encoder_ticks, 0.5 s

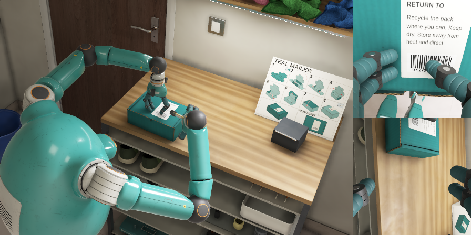R joints 57 38 -13 117 69 -90 27, 491 -68 1079, 39 63 -68, 68 30 67, 90, tips 0 -54 146, 12 53 147, -12 53 147. L joints 93 53 -72 87 -88 90 -14, 525 165 974, 2 2 -100, 37 -93 -1, 33, tips 0 25 145, 12 -25 147, -12 -25 147. Torso joints 474. Base. Camera -451 -1083 2261, 51 58 -64, 78 -62 6
2699,2482,1903,3377,2838,1024,2360,90,0,-54,146,12,53,147,-12,53,147,3110,2648,1227,3041,1049,3069,1891,33,0,25,145,12,-25,147,-12,-25,147,474,0,0,2048

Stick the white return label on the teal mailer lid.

2703,2483,1904,3373,2839,1024,2359,90,0,-54,146,12,53,147,-12,53,147,3108,2643,1221,3032,1042,3069,1888,39,0,30,147,12,-26,147,-12,-25,146,473,0,0,2048
